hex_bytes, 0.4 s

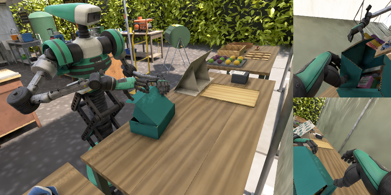R -71 364 749, 46 86 23, 86 -49 11, 72, tips 15 3 125, 21 91 125, 4 91 125, -13 91 122, -27 90 109. L 50 481 946, -1 54 -84, -7 84 54, 31, tips 14 -23 124, 21 -71 126, 4 -67 125, -13 -64 121, -28 -66 110. Base. Camera 618, -4 46 89, 100 9 0

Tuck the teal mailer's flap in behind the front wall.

94588084CA3670FA6E36C8008008008018118008008008008008008007FB8117F7800800800800800800AE68008008008008008008007F2800800800800800800800800800800
